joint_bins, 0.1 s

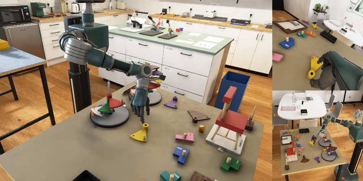R joints 100 32 -118 92 -117 87 -35, 627 -189 74, 24 5 -97, 22 -97 0, 37, tips 15 11 124, 15 82 126, 7 44 74, -10 40 66, -21 39 60. Torso joints 684. Base. Camera 1014 -834 623, -50 72 -48, 81 59 4

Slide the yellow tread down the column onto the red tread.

126 126 128 125 129 129 131 98 128 128 128 128 128 128 128 128 128 128 128 128 128 128 128 128 128 128 128
